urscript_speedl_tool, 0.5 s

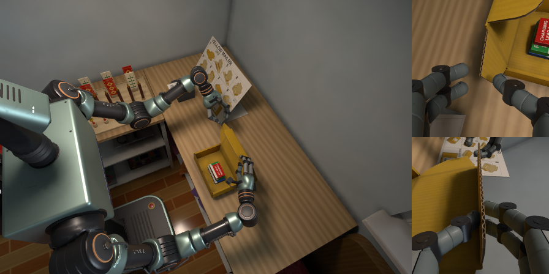R 189 859 390, 3 16 99, 35 -93 14, 0, tips 0 -6 144, 12 9 146, -12 7 146. L 112 873 613, 49 79 -37, -76 18 -62, 26, tips 0 22 146, 12 -21 146, -12 -21 146. Base. Camera 1082, 3 86 50, 100 -4 0

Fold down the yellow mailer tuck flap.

speedl(in_tool([-0.015, -0.047, 0.009, -0.50, -0.01, -0.99]), a=5) # right
rq_move(255) # right
set_thumb([0.000, 0.000, 0.000]) # right
set_index([0.000, 0.005, 0.004]) # right
set_middle([0.000, -0.002, -0.001]) # right
speedl(in_tool([0.000, -0.001, 0.000, 0.00, 0.00, 0.00]), a=5) # left
rq_move(202) # left
set_thumb([0.000, 0.000, 0.000]) # left
set_index([0.000, 0.000, 0.000]) # left
set_middle([0.000, 0.000, 0.000]) # left
set_base([0.000, 0.000, 0.000])
